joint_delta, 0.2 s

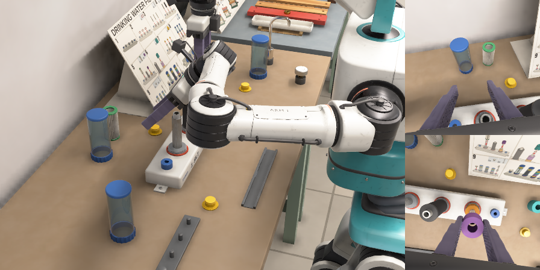R joints 113 27 -107 79 -69 88 48, 526 -151 1036, 0 0 -100, 1 -100 0, 42. L joints 96 27 -95 107 -128 81 85, 578 76 1004, 67 1 -75, 1 -100 0, 64. Torso joints 366. Base. Camera 51 1238 1807, 27 -78 -56, -95 -32 0

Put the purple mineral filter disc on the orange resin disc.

R496501498503497495502490 B500500500
